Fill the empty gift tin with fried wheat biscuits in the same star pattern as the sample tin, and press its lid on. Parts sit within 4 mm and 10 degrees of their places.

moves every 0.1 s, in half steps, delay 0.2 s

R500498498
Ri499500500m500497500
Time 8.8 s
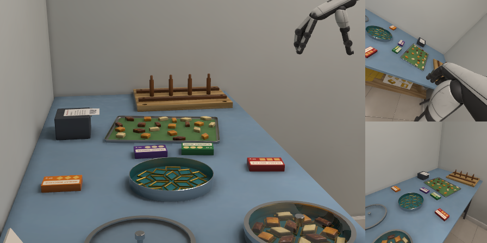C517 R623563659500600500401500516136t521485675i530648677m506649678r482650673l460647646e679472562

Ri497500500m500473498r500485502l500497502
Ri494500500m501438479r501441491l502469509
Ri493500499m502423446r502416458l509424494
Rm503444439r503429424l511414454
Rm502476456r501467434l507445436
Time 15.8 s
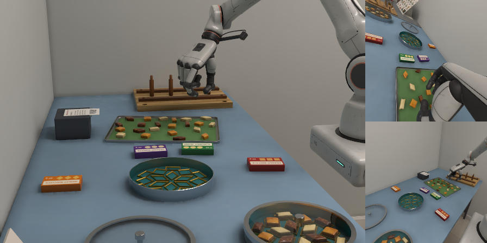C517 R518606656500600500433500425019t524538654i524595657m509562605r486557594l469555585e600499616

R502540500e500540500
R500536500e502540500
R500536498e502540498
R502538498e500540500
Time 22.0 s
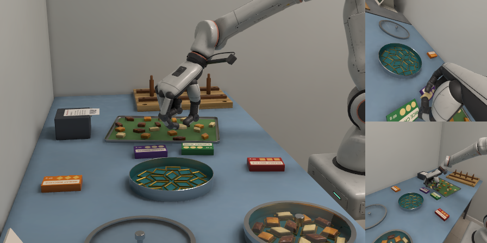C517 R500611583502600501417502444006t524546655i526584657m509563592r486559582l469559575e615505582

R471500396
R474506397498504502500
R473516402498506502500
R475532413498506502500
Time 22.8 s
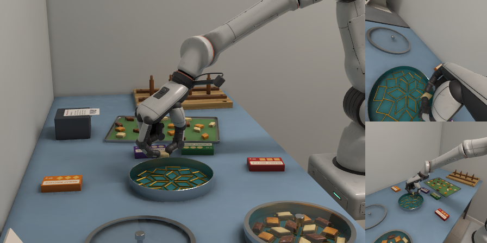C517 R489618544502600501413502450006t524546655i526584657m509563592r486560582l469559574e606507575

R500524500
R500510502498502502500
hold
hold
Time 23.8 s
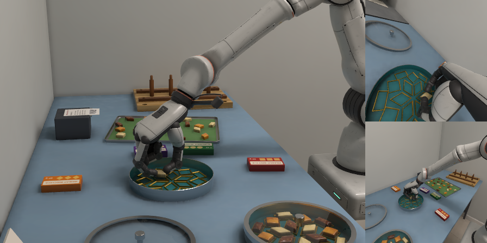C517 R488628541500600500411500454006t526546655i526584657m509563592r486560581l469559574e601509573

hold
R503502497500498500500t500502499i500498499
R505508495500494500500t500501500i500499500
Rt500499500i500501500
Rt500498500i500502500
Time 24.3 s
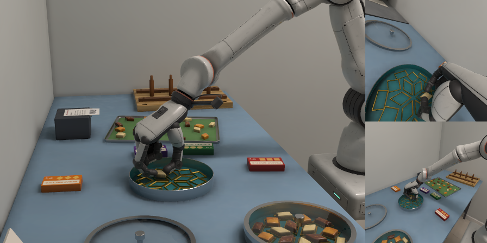C517 R488628540501600500412501453006t526546655i526584657m509563592r486560581l469559574e601509573

R502498502498500500500t500497500i500503500
R502496502t500495500i499507500m500499505r500498503l500498503
R502488502t499497500m500499508r500496505l501497504
R500476502500502498500i499504499m500500509r500498509l500499503
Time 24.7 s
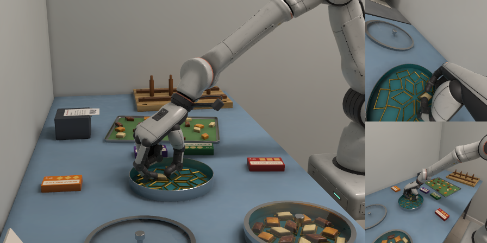C517 R488629540501600500412500452010t525544655i526586657m509563592r486560581l469559574e601509573

R499456506498508498500m500500508l500500502
R497438513495516497500i500501500r500501505l500500502
R491424524493524495500t499497500i499504500r500500503l501500502
R485418542491526496500m500500502r500500503l501500502
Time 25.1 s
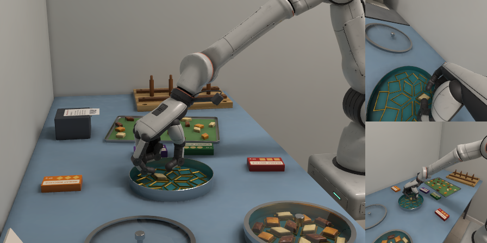C517 R488623541501600498410500455014t525541655i525591656m509562603r486557590l469557579e605507574

R478428566491526498500l501500502
R469444584493526497500l500500502
R462468598493526497500l500500503
R459486605491526498500
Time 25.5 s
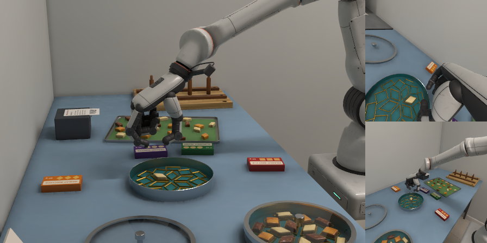C517 R484607551503600491404500473019t524538655i524595657m509562605r486557594l470556581e609506577

R460498609491526498500
R460500609492526500500l501499501
R462500607492526500500
R461500605492526502500
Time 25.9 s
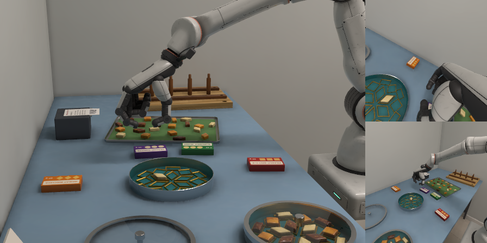C517 R475604573502599484400501493019t524538655i524595657m509562606r486557594l469556584e603508582

R461500605494526501500
R463500604494526501500
R461500605493526504500
R462500607493528504500
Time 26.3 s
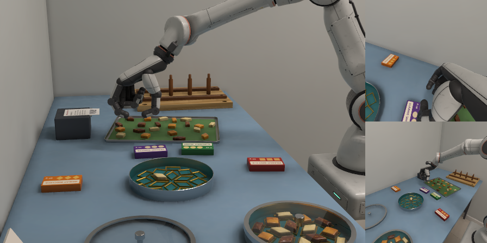C517 R466604596499597477401502512019t524538655i524595657m509562606r486557594l470555584e595512588

R463500604495528503500
R465504602495526503500
R465518602493526506500
R465534595493528506500
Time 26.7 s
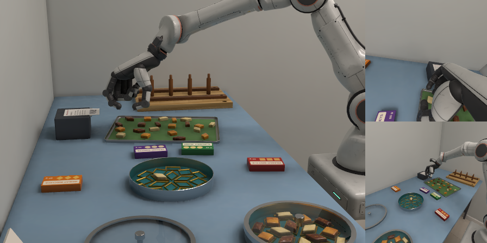C517 R458604618493595471405502531019t524538655i524595657m509562606r486557594l470555584e588518596

R473556575495528505500
R481570553495526507500
R493572532495528507500
R499562515495526507500
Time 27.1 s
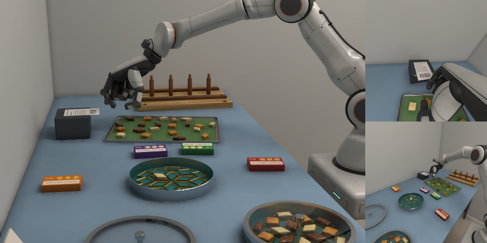C517 R451611635486594468412503547019t524538655i524595657m509562606r486557594l470555584e582524602

R502542502497518505500
R503528497498512502500
R501512496
hold
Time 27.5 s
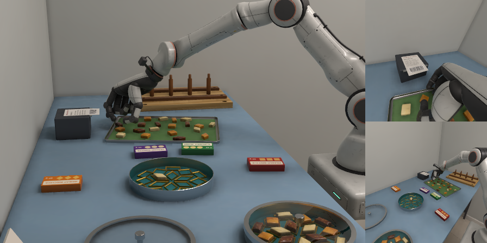C517 R449625640476591467422502562019t524538655i524595657m509562606r486557594l470555584e580526604

hold
hold
hold
hold
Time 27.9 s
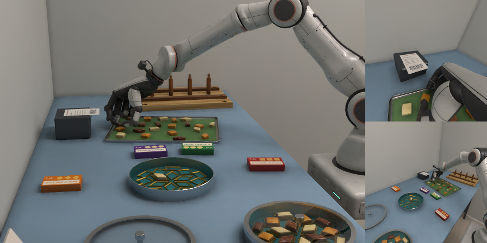C517 R449626640475591467422502563019t524538655i524595657m509562606r486557594l470555584e579527604

R502496498
R501496496
hold
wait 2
R502502500500502502500
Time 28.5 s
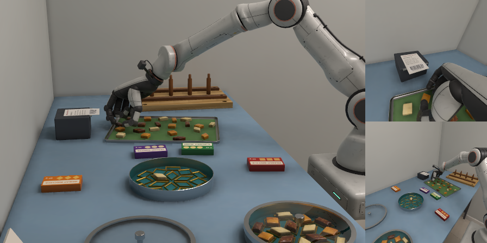C517 R449626639475591467422502563019t524538655i524595657m509562606r486557594l470555584e579526603

R502508500
R502510498500504500500
R502510498502504500500t500503500i500497500
R502508498502504502500t501505500i501495500
R502506500i501495500
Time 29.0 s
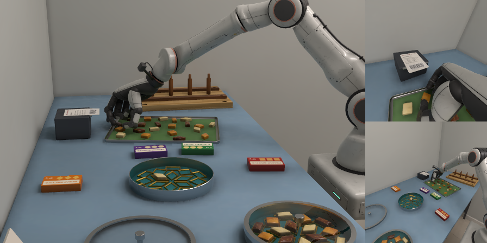C517 R449628640474591468424501565019t524538655i524595657m509562606r486557594l470555584e579527603

R502502500i501495500
Rt500502499i500495500
Ri500495500
Rt500502500i501495500
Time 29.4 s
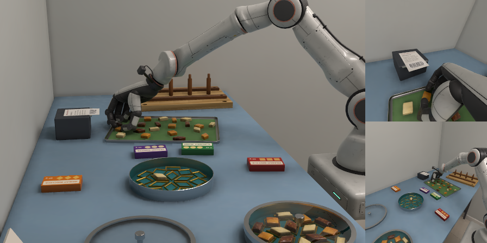C517 R449629640473591469425500566011t525543655i525589657m509562606r486557594l470555584e579527603

Rt500503500i501495500
Rt500499500i500499499
Rt500502498i500498498m500500498r500500498l500500499
R502488498t500503498i500497498m500499495r500500496l501500496
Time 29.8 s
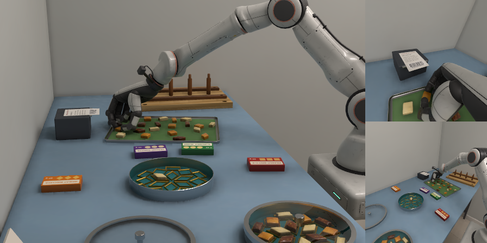C517 R449629640473591469425500566008t525544655i526585658m509562606r486557594l470555584e579527603

R503474497r500500496
R503452495502502502500t500505499i500496499m500500495r500500496l501501496
R506440489506502501500m500500495r500500496l501501496
R509424474506502499500r500500496
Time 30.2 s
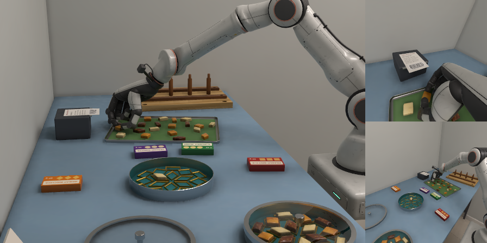C517 R449627639473591469425500566008t524544654i525585657m509561601r486557590l470555581e580526603

R513418456506502499500i501495498m500500496r500501496l500501497
R519424435506502501500m500500496r500501496l500501497
R526444412506500499500
R529466398506500499500m500501497r499501497l500501498
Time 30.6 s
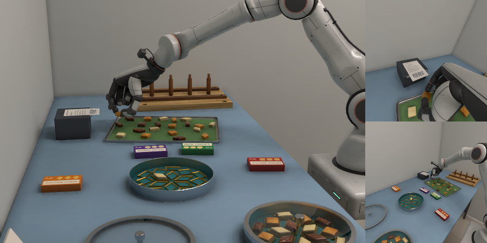C517 R451612634472592473426497567008t524544655i525585657m509561596r486557586l470557577e586519597

R530484391506500499500
R531496387506500499500r499502499
R533498388506500499500
R533500388506502499500
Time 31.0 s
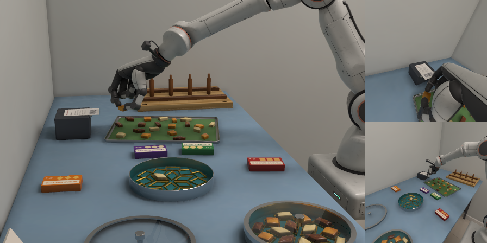C517 R457604611471593479427493568009t524544655i525585657m509563592r486558582l469558574e598510585

R531500389504502499500
R531500387504500499500
R534500390506500499500
R534500390506500499500
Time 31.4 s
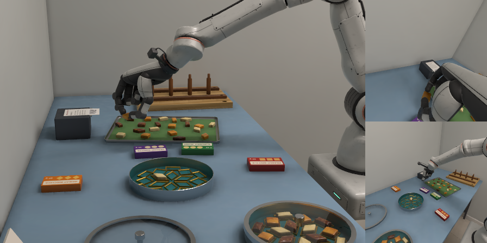C517 R463604588470594483428490569009t524544655i525585657m509563592r485560582l469558574e605507577

R532502391503500497500
R532502391503500497500
R534506390505500497500
R532518393506500499500
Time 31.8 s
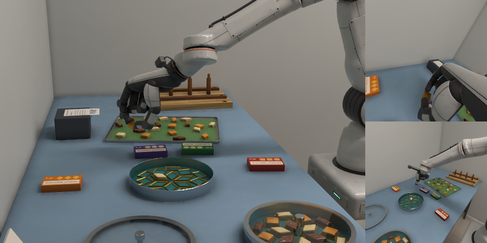C517 R470604564470595488429487569009t524544655i525585657m509563592r485560582l469558574e608506571

R529534399504500499500
R523556419503502497500
R518570441503502497500
R513572464504500499500
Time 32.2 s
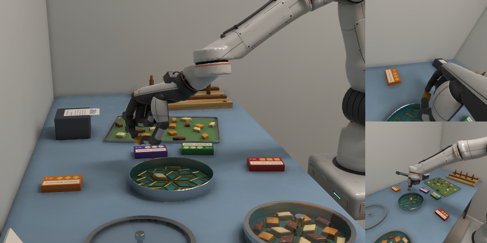C517 R476609542470595492430483569009t524544655i525585657m509563592r485560582l469558574e605508564

R508562482504500499500
R505542493504500499500
R502524500504500501500
R502510502
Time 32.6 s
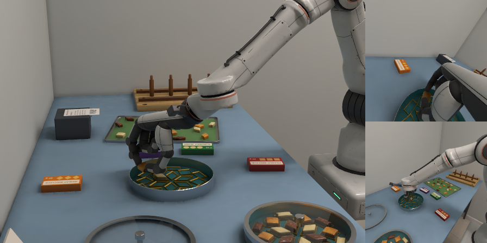C517 R478623535471596496431481570009t524544655i525585657m509563592r485560582l469558574e598512558

R502500502502500500500
hold
hold
hold
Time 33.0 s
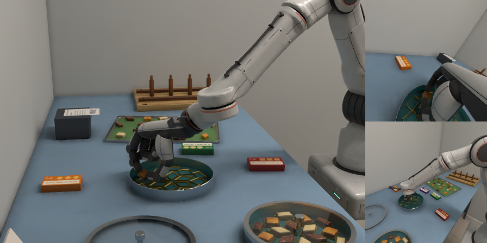C517 R478625535471596499431480569009t524544655i525585657m509563592r485560582l469558574e598513557

hold
R501500504
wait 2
Rt501505497i500496498m500501500r500501499
hold
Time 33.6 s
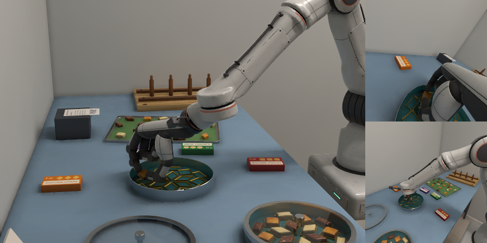C517 R478626536471596499431480569009t524544655i525585657m509563592r485560582l469558574e597513557

hold
R503504503498500500500t500502499i500498499
R503510503496498501500t499500501i500499500m500499500r500499500
R503508503t500499501i500501500
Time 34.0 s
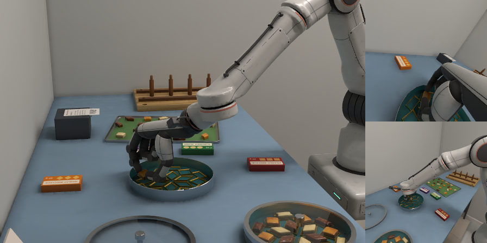C517 R478626536471596499431480569009t525544654i525585657m509563592r486560582l469558574e597513557

Rt500498501i500502500
Rt500497500i499504500m500500501r500500501l500500501
Rt500495500i499507500m500499506r500499503l500499502
R500488502t500497499i499506499m500500509r500496505l501496505
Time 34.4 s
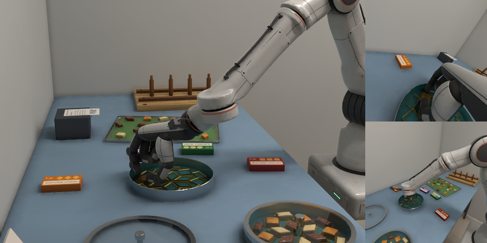C517 R478627536470595497430481569010t524543655i525587657m509563592r486559582l469558574e597513558

R501476504500502500500t500499499m499500509r500498508l501498507
R499458513498510500500m499500507
R497446525498518498500m500500505r500501505l500501504
R495444550497526497500m500500503r500500503l501500503
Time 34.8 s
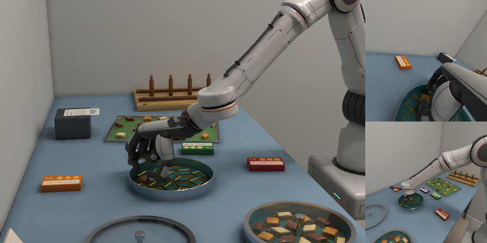C517 R478625536470596497431481569017t524540654i524593657m509562600r486556587l470555579e598512558

R492450575497530497500r500500503
R489466592495532497500
R489482601495532497500l500500501
R488494603497532497500
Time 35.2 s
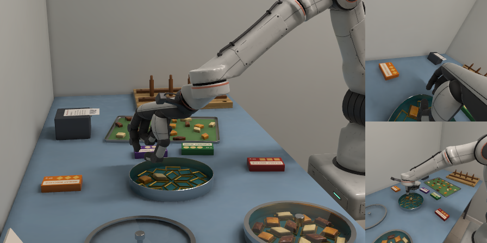C517 R476613549472596500446484582017t524540654i524594656m509562605r486557593l470556584e600511562

R488498605497534497500
R488498603498534498500
R490498603498532498500
R490498603498532498500
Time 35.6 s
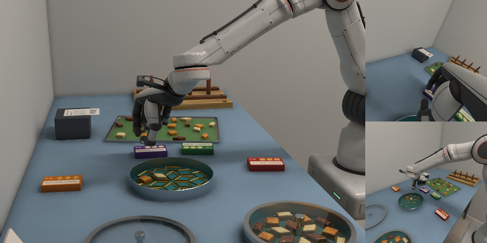C517 R474612571475597503467489594017t524540654i524594656m509562605r486557594l470556585e595512567

R488498605498532500500
R490500603496532501500
R489498601496532501500
R488498603498532500500
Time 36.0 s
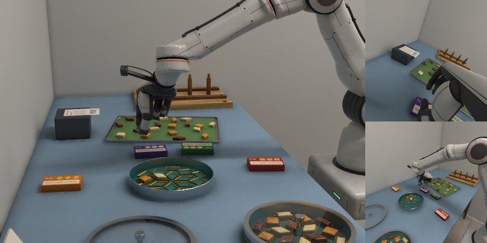C517 R471612591477597505487492599017t524540654i524594656m509562605r486557594l470556585e590515570

R489500601498532500500
R490504603496534501500
R489508601496532501500
R490522594498532500500
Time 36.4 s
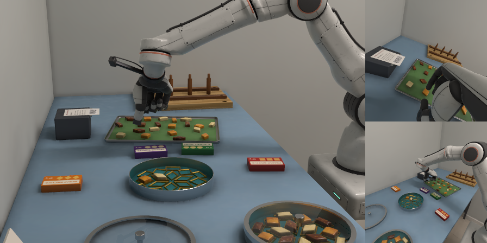C517 R468612615478597507515496599017t524540654i524594656m509562605r486557594l470556585e579521578

R491536582498532502500
R494548557497530503500
R497548533498526502500
R501536514500518502500
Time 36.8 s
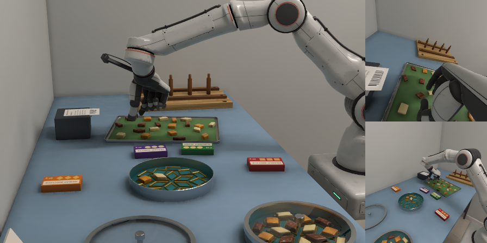C517 R466619635480598509538499592017t524540654i524594656m509562605r486557594l470556585e569531586

R501522504500510502500
R502508500
hold
R502498500500500500500
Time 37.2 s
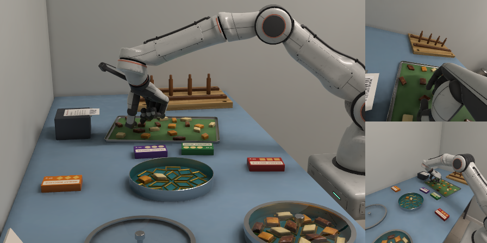C517 R466626638480597510549501587017t524540654i524594656m509562605r486557594l470556585e565536587

hold
R502500500
R502508498500504500500
R502516498500506498500t500502500i500497500
R500516498500508498500t500505500i501495500
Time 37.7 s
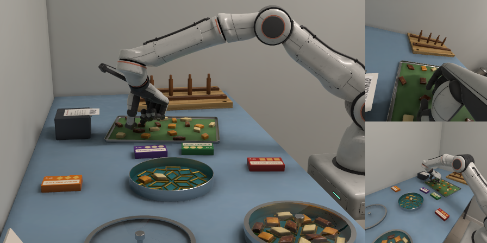C517 R466626638480597510549501587017t524540654i524594656m509562605r486557594l470556585e565536587

R500510500500508500500
Ri501495500
Ri500495500
Rt500501500i500495500
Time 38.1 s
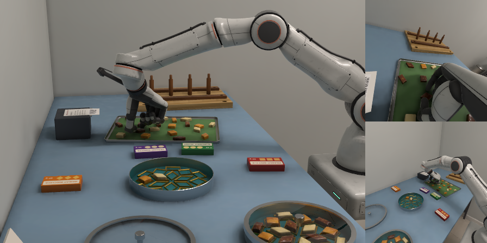C517 R466630638482598511554500584010t524544654i525589657m509562605r486557594l470556585e563540587

Rt500502500i500495500
Rt500503500i501495500
Rt500504501i501495500
Rt500500499i500498499
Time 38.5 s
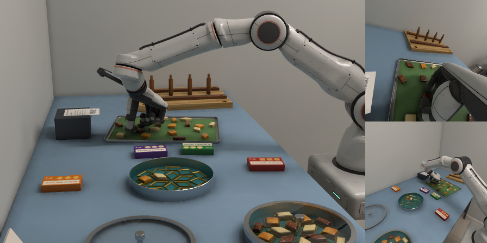C517 R466630638481598511554501584007t524546654i525585657m509562605r486557594l470556585e563540587

Rt500503498i500497497m500500498r500500497l500500498
R502500498i500496497m500500495r500500496l501500496
Rt501505498i501495498r500500496l501501496
Rm500500495r500500496l501501496
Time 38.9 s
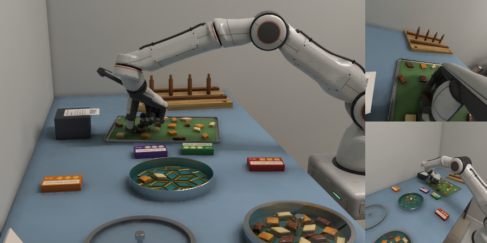C517 R466630638481598511554501584006t524545655i525583657m509562604r486557592l470556584e563540587

Rm500500496r500500496l501501496
Rm500500496r500501496
Rm500500496r500501496l500501497
R502492500m500500496r500501496l500501497
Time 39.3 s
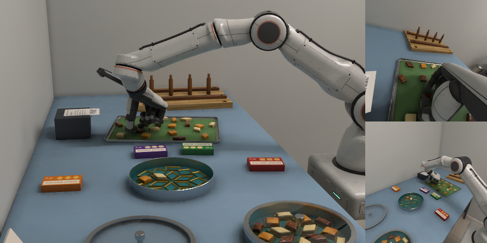C517 R466630638481598511554501584006t525545655i526583657m509562598r486557588l470557579e563540587

R502482498
R503466493500494500500m500501497r499502498l500501498
R508450488500486500500
R513442473500476500500
